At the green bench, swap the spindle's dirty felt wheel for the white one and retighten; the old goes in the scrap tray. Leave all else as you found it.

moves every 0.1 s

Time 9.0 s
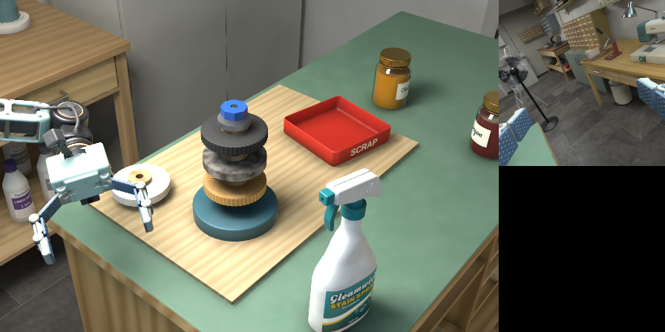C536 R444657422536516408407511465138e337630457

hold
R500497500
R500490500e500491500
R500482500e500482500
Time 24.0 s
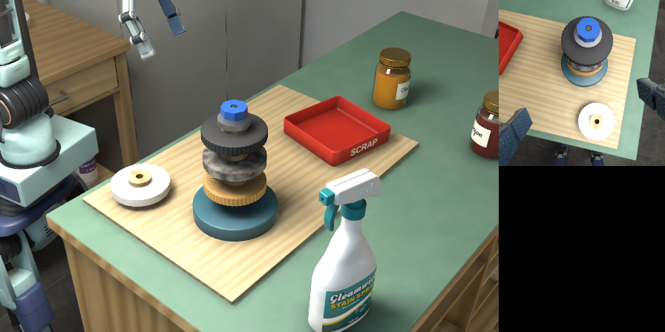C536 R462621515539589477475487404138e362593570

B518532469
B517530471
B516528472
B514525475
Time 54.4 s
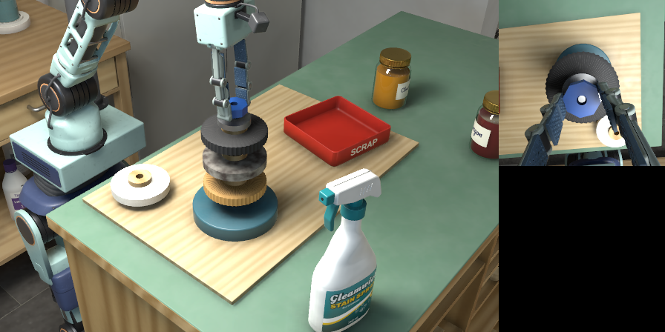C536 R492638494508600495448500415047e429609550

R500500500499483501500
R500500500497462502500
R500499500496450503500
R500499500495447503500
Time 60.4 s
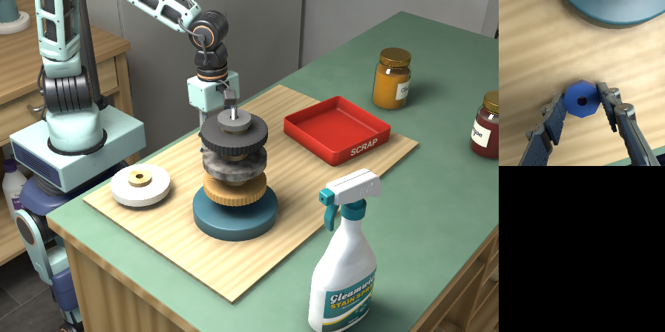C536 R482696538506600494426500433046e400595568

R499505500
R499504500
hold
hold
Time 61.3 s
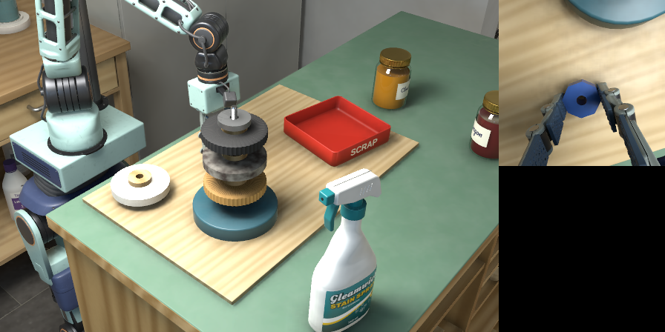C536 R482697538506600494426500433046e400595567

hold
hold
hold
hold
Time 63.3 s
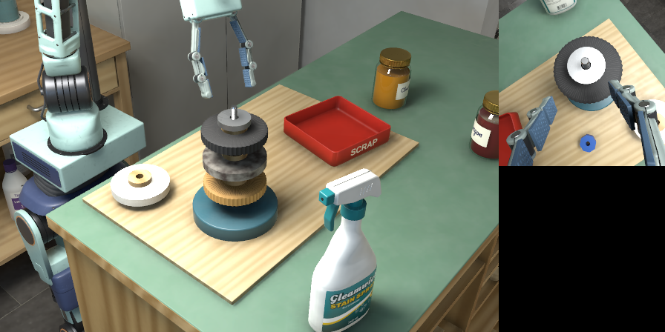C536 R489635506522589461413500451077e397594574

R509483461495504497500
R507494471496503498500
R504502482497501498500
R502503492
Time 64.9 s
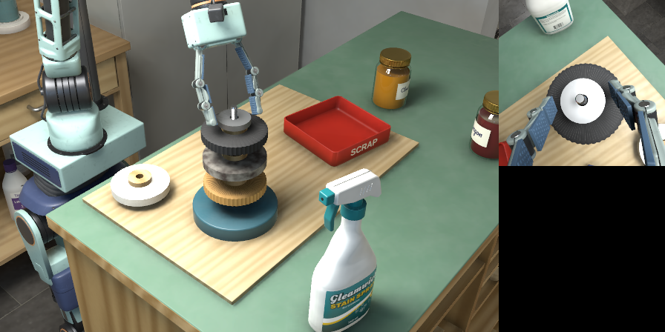C536 R491643495523587456411500454077e399595568

R501499500500500500476
hold
R500500500
hold
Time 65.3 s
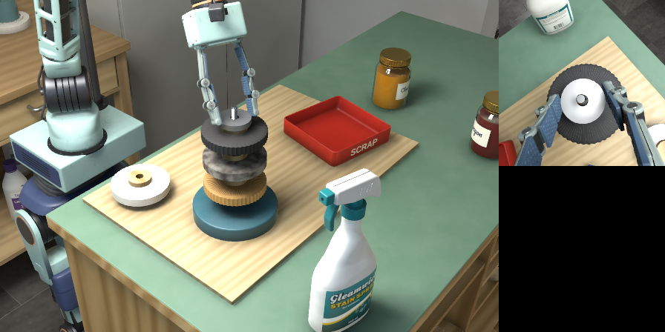C536 R492642495523587456411500454059e399595567

hold
hold
R500500500500500500493
hold
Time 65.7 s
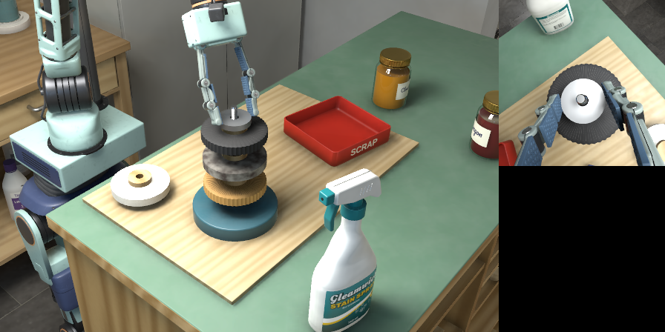C536 R492642495523587456411500454059e399595567

hold
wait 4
Re503499505
hold
Re503499507
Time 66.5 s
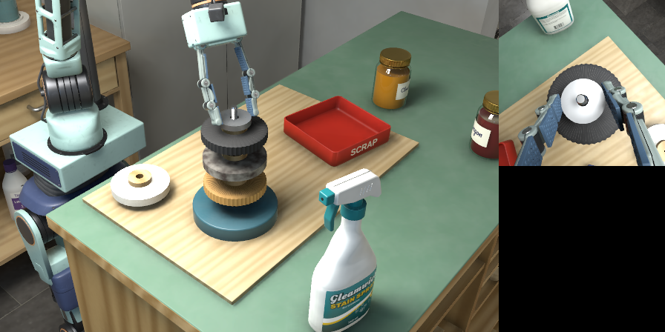C536 R492642495523587456411500454059e400594569

hold
Re503500506
hold
R500500500e503500505
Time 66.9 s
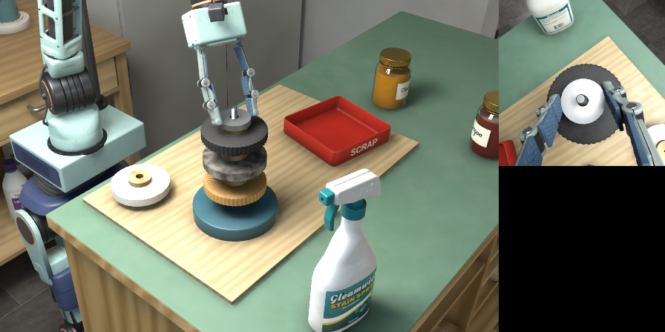C536 R492642495523587456411500454058e401594571

Re503500506
hold
hold
Re503499505
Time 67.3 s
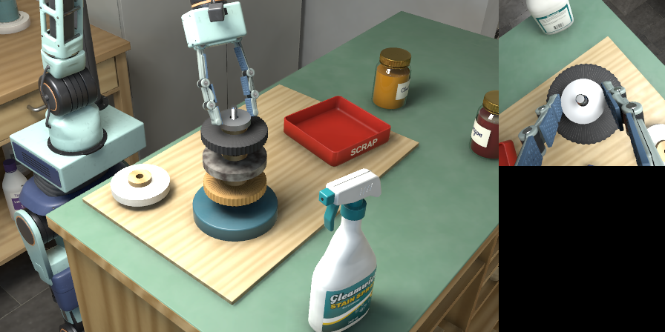C536 R492642495523587456411500454058e402594573

hold
Re503500505
hold
Re503500505
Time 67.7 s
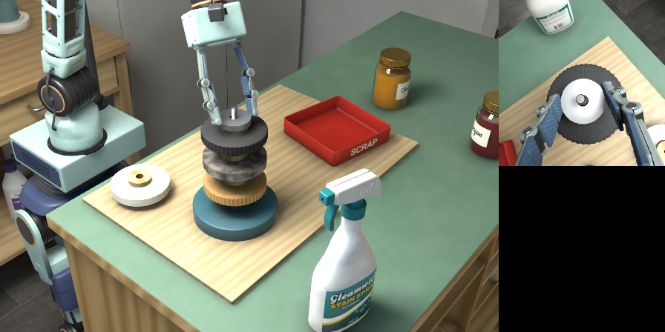C536 R492642495523587456411500454058e403594575

R499495499
R500487501
R500477501
R501467504
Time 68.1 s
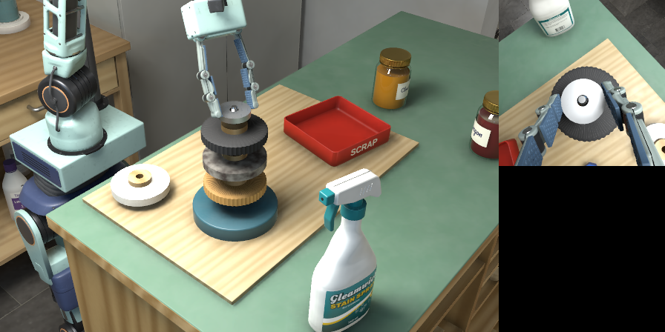C536 R492637495523587456411500454058e405594575

R503472519500498500500
R507487538500495500500
R509501549499494500500
R510512552500493500500
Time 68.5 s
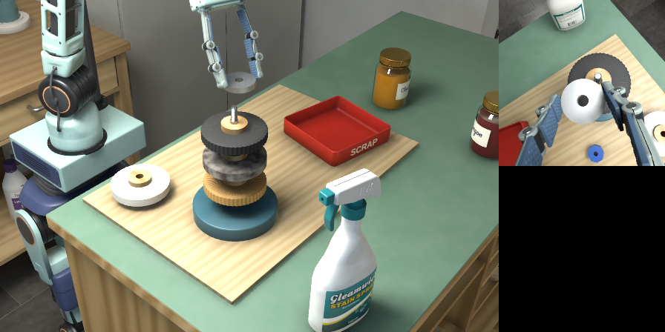C536 R494630509525586456414500449058e401593578

R510520550501492500500
R509524548501492500500
R509528546501492500500
R508532542501492500500
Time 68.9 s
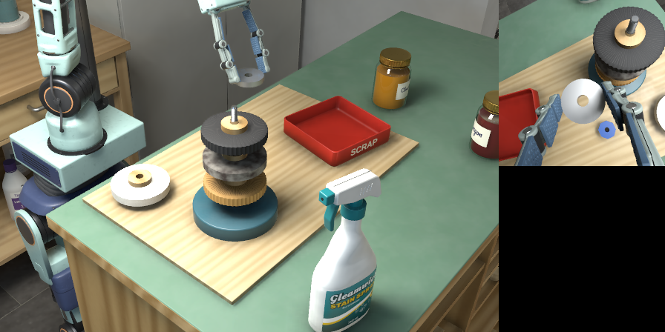C536 R498641531531586460421500439058e393593582

R507536538501492500500
R507539535500491500500
R506543531500491500500
R505546527501492500500
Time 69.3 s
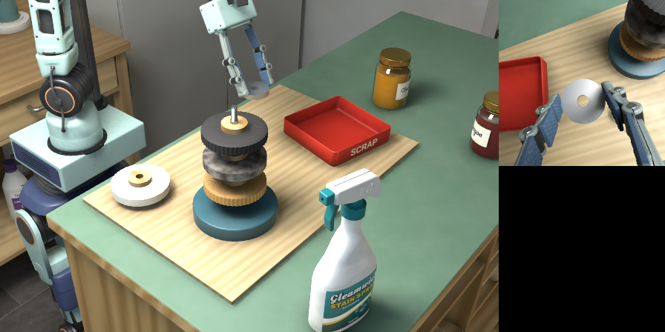C536 R501658546535586464429500430058e389592583

R504549522501492500500
R504549517501493500500
R503549513501493501500
R502548510500494501500
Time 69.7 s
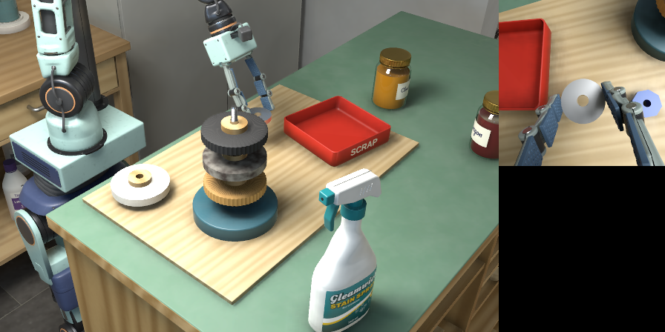C536 R503680555539587469437500422058e392592583

R500539505500495500500
R499530502
R499520500500498500500
R500514500500499500519
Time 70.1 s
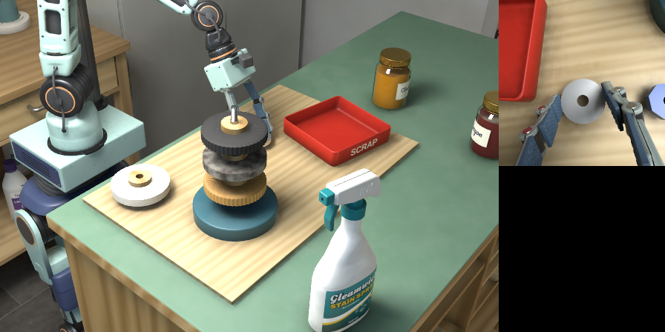C536 R503694556540587471442500419058e397593583

R500509500
hold
hold
hold
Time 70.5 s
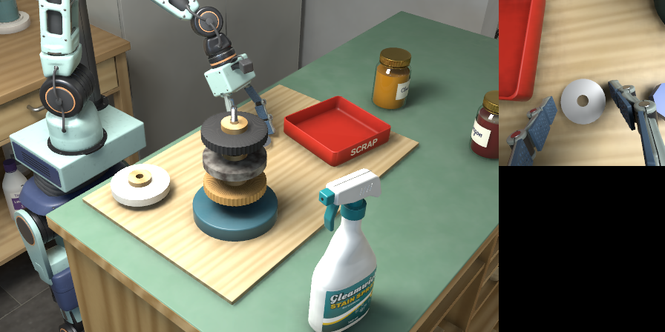C536 R503697556541587471442500419077e398593583

hold
R500492500
R500482500
R499470498500502500500
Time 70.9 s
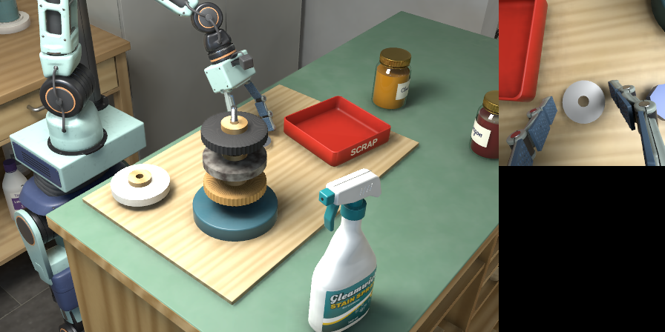C536 R503693556540587471442500419077e396593583

R499460494500505500500
R498454489500506500500
R497451483500507500487
R495453476500508500500e493500496
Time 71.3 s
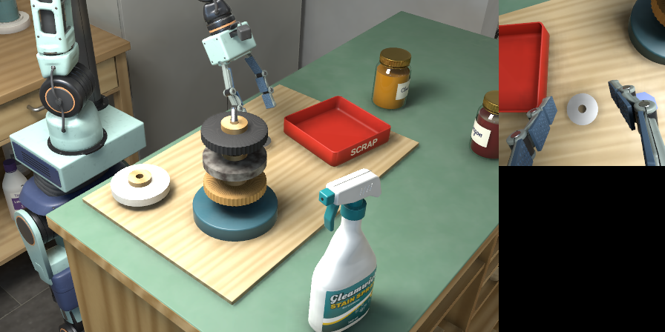C536 R502673551538587467435500424076e390592583

R495454472500509500500
R495458469500509500500
R494460464499509500500
R493463462499508500500
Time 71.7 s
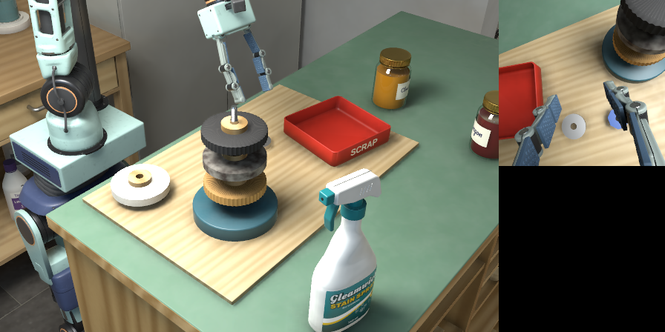C536 R499654538533587463425500433064e390592582

R492465460500509500500
R492468458500509500500
R492470456499508500500
R492473454499508500500
